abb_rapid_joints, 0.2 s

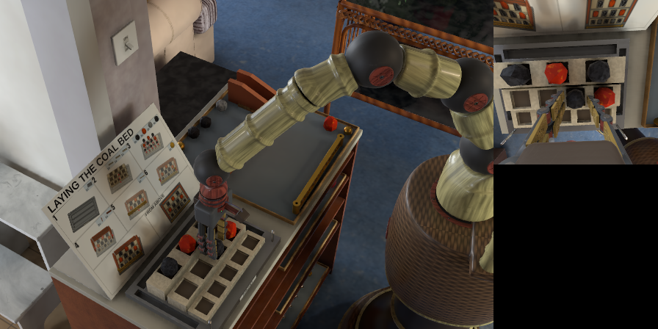R joints -24 29 28 78 -1 45 39, 621 266 82, 1 -1 -100, -25 -97 0, 49. Torso joints 219. Base. Camera 297 1135 1369, 18 -65 -73, -96 -28 1
MoveAbsJ [-24.4,28.9,27.5,78.4,-0.6,44.6,39.4], vmax, fine, tool0;
g_MoveTo 48.6;
Set_torso [219.0];
Set_base [0.0,0.0,0.0];

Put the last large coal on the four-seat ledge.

MoveAbsJ [-22.9,26.3,26.2,78.9,-0.6,48.0,37.3], vmax, fine, tool0;
Set_base [0.1,0.0,0.0];
